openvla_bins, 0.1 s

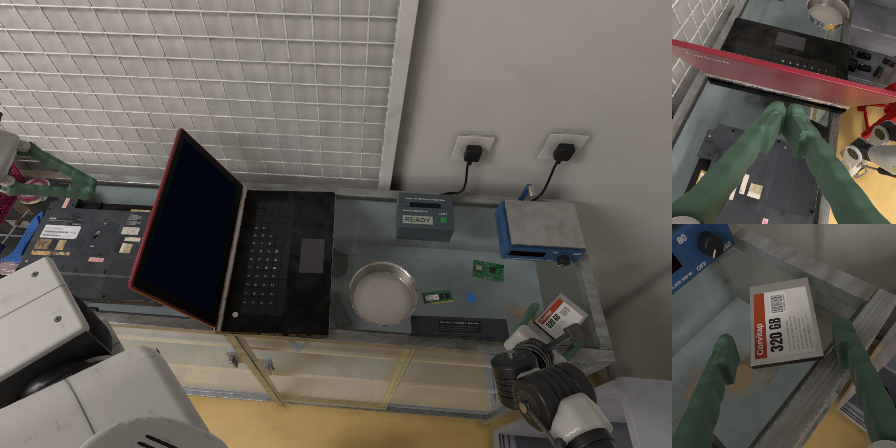R 455 219 893, 62 -15 77, 66 63 -41, 89. L -447 -65 767, 79 28 54, 5 85 -53, 0. Camera 1850, -1 -53 -85

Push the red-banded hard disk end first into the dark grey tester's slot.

128 128 129 128 128 128 183 128 128 128 128 128 128 0
